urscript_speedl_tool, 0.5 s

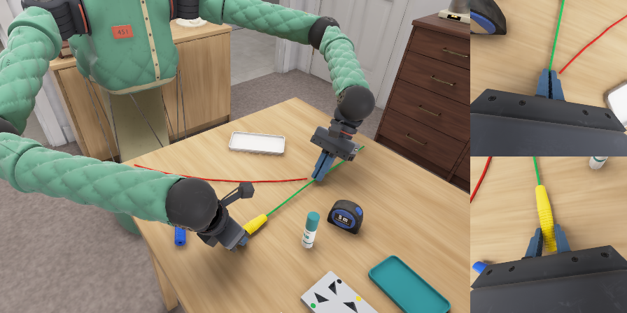R 5 570 425, 37 86 34, 66 1 -75, 24. L 223 565 616, -38 86 -33, -66 0 75, 4. Camera 589, 0 63 78, 100 0 0

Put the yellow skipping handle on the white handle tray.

speedl(in_tool([0.001, 0.000, 0.001, 0.00, 0.00, 0.00]), a=5) # right
rq_move(255) # right
speedl(in_tool([-0.147, 0.000, -0.077, 0.00, 0.00, 0.00]), a=5) # left
rq_move(255) # left
